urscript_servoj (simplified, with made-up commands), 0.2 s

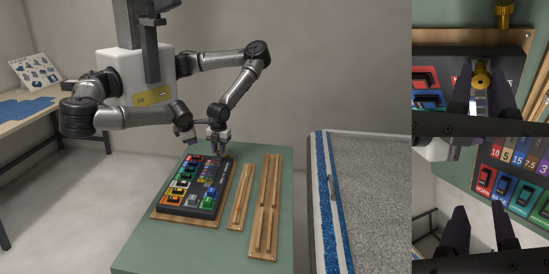R joints 95 38 -104 121 -66 50 18, 378 -39 176, -27 53 -81, 72 -45 -53, 30. L joints 105 25 -128 122 -96 56 -156, 395 100 71, 0 0 -100, 94 34 0, 22. Torso joints 362. Base. Camera 1185 -758 705, -64 63 -44, 71 70 -2
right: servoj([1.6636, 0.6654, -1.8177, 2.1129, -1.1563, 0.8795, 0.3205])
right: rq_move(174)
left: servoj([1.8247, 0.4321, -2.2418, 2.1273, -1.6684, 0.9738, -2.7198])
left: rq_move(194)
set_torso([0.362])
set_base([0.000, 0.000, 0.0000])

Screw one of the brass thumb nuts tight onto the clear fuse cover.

left: rq_move(164)
